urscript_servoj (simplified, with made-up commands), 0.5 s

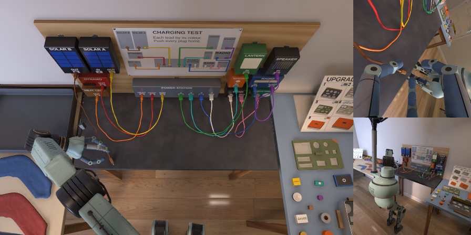R joints -53 73 46 142 -103 30, 385 350 845, 5 -81 -58, -86 -34 39, 45, tips 0 -31 146, 26 15 146, -27 15 146. Torso joints 263. Base. Camera 178 31 1877, 35 2 -94, 9 -100 1
servoj([-0.9295, 1.2674, 0.7958, 2.4823, -1.8048, 0.5311])
rq_move(174)
set_thumb([0.000, -0.031, 0.146])
set_index([0.026, 0.015, 0.146])
set_middle([-0.027, 0.015, 0.146])
set_torso([0.263])
set_base([0.000, 0.000, 0.0000])

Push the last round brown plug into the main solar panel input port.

servoj([-0.8832, 1.3417, 0.6934, 2.5663, -1.8589, 0.5961])
rq_move(173)
set_index([0.027, 0.015, 0.146])
